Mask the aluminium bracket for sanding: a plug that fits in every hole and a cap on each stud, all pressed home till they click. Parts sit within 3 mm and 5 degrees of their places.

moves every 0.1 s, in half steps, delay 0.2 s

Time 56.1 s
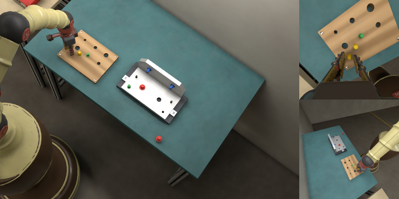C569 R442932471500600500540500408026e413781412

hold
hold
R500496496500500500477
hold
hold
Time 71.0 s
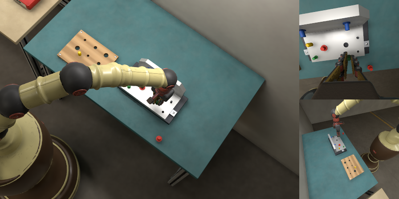C569 R552914398499600501576501434011e466791372

R507496492
R499494498499498498500
hold
hold
R497498499
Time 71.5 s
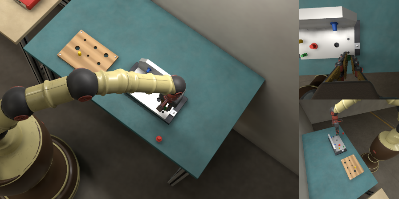C569 R559914392500600500580500440011e469795370

hold
hold
R494496501
hold
hold
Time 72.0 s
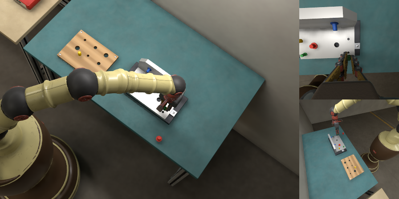C569 R559914392500600500581500441011e469795370

hold
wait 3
R496506500502500499500
R496518500503500498500
R496534500
R497542499
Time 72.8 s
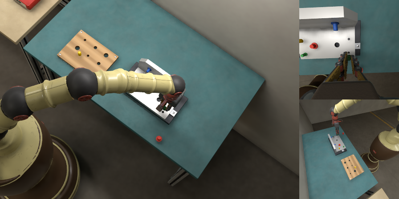C569 R559915393500600500581500441011e469795370

R496540500
R496530500
R496522500
R497520499
R497516499
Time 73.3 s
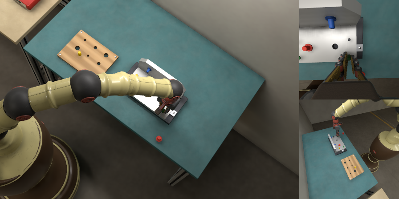C569 R559925393500600501581501441011e472799370

R497510499
hold
hold
R496502500
R496496500501500502514
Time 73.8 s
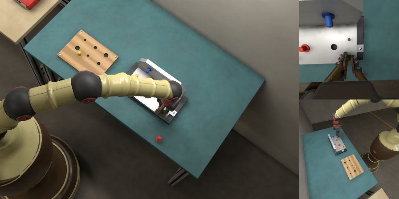C569 R559927393501600501580500441011e473801371

R496494500501500502508
hold
hold
hold
hold
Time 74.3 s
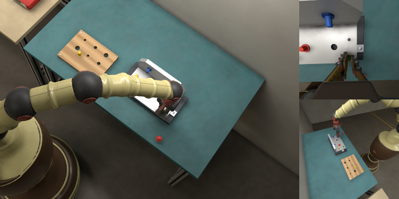C569 R559927393500600502581501441011e473801370

hold
hold
R497486499499500498515
R497472499
R497450499
R496440493
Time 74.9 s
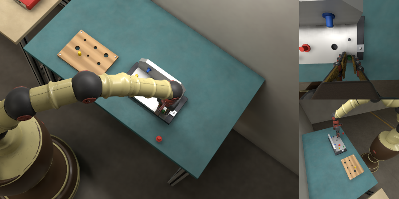C569 R559927393500600502581501441019e472801370

R494450466
R491476433
R486504400
R486522384498502501500
R482532390
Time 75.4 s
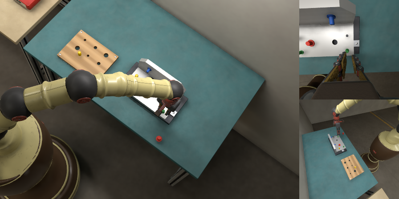C569 R558917387501600501581500441020e469794367

R486532409498500501500
R488522440
R493512467
R496502489
hold
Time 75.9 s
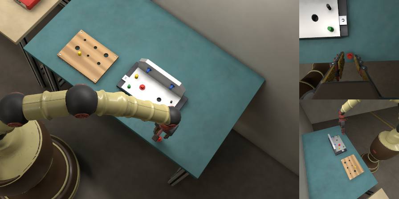C569 R555924362500600501580501440034e470794355

hold
R495500496500500500496
R493506495
R492516493
R494526497499500498506
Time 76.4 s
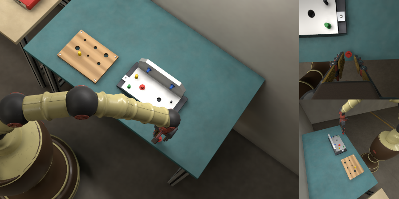C569 R555925360500600501580501440034e470794354

R496532498499500498514
R497532499500500500494
R497522499500500500500
R497512499
R496502500499500498504
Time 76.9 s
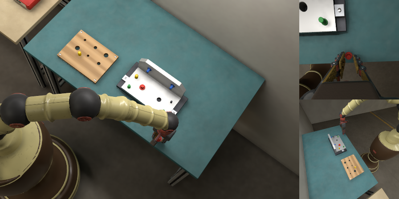C569 R554933360499600500580501440029e472798354

hold
hold
R497496499500500500477
hold
hold
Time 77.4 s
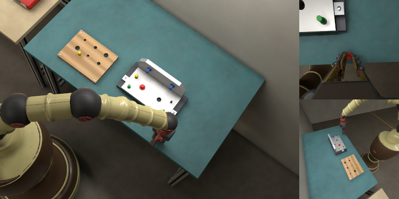C569 R554935360500600500580500440022e472799354

hold
hold
hold
hold
hold
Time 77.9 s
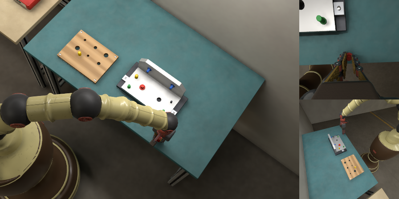C569 R554935360500600500580500440016e472799354

R497486499
R497472499
R498448501
R500428507
R499416542
R498418584
R499436618
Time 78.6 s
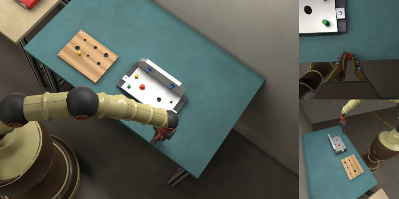C569 R554926360500600500580500440016e469794354

R501456633
R501476638
R501486633
R499492614
R499494593
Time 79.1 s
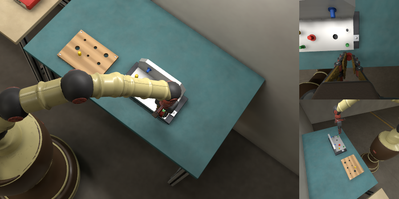C569 R555912388500600499580500441016e466790368

R496494560
R498494533
R498494513
hold
hold
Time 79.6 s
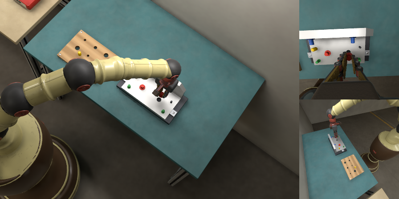C569 R555912409500600499580500440016e467794378

hold
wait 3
R493512495
R488530491
R488548491
R493548495
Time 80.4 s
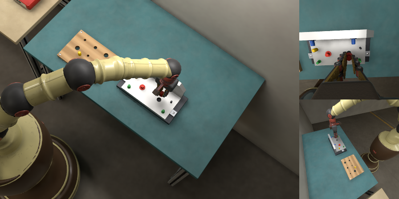C569 R555912410500600500580500441016e467794378

R496544498
R496536498
R497528499
R496520500
R496516500
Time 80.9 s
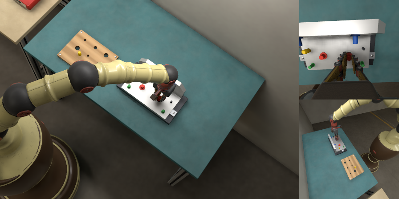C569 R554925408499600500580500440016e469799379

R497514499
hold
hold
R497504499
R497498499500500500515
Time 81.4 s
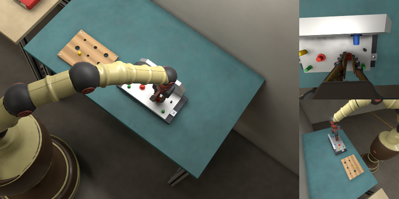C569 R554928408500600500580500440016e470802379

R497496499500500500508
hold
hold
R495496499
hold
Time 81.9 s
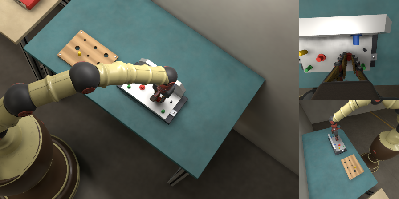C569 R554928408500600500580500440018e470801379

hold
hold
hold
R497486499500500500510
R497472499
R500452500
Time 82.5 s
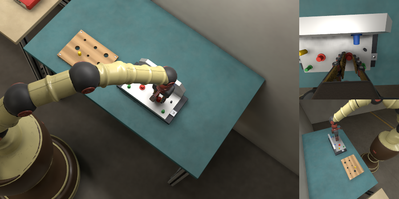C569 R554928408500600500580500440024e470801379

R494440501
R470448515
R438468533
R410486552
R394490564
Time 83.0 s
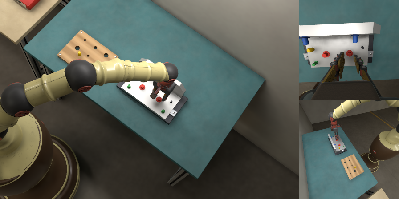C569 R552918409500600500580500440034e466794378

R382496568
R378496569
R378496569
R376496570
R377496571
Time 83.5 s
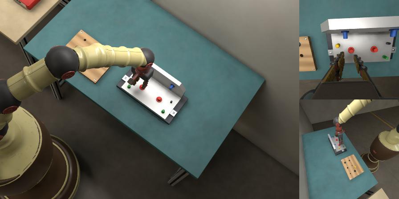C569 R526917425501600500580499440034e452783385

R377496571
R379496570
R379496570
R379498570
R379500570
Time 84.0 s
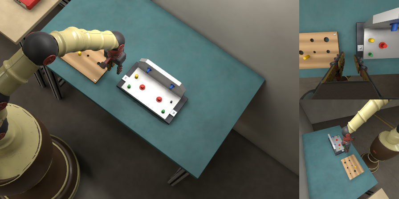C569 R495916443501600500580499440034e435776393

R379510570
R384520567
R400528558
R419532547
R447524528
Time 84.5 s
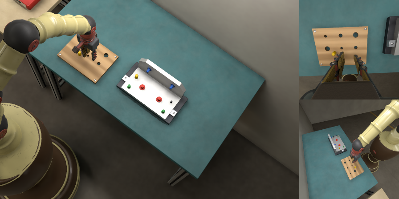C569 R465919461501600499580499440034e421774402

R471512514
R490502503
hold
hold
hold
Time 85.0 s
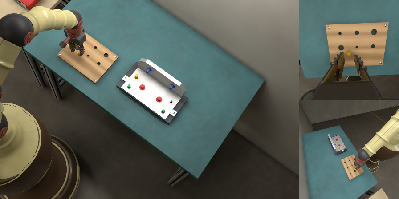C569 R452924468500600499580500440034e416777407

hold
hold
R502496496
R504496495
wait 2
Re497510499
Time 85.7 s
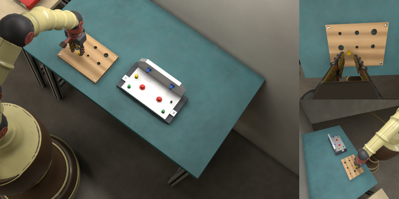C569 R452924468500600500580500440034e417777407

hold
R501498497502500499495
R501502502
R502506503
R503516505500500500505
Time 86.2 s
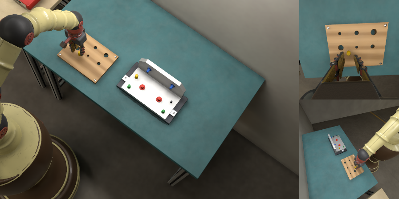C569 R453924468500600500580500440034e417777407

R504526502
R502534499
R502530499500500500494
R501522497
R499512498
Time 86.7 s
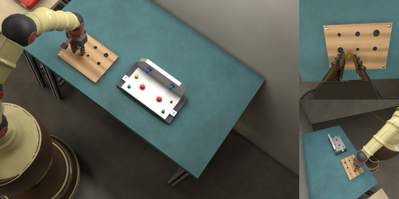C569 R453930469500600500580500440029e418781410

R498502497502500499504
R500498496
R501496497502500499515
R501498497500500500477
hold
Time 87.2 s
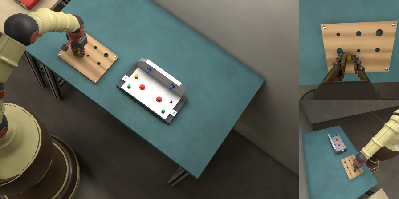C569 R453934469500600500580500440023e419783411

hold
hold
hold
hold
hold
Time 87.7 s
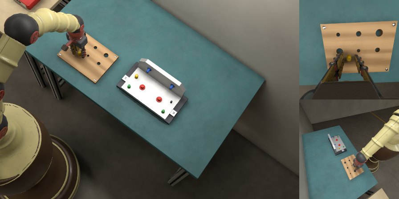C569 R453934469500600500580500440034e419783412

hold
hold
hold
hold
hold
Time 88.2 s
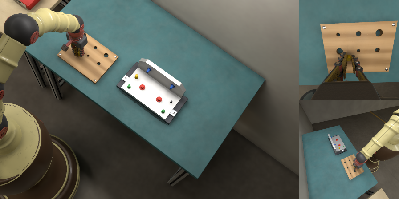C569 R453934469500600500580500440015e419783412

R501486497
R501472497
R502448499
R504432495
R529420483501496502500
R558424464499492503500
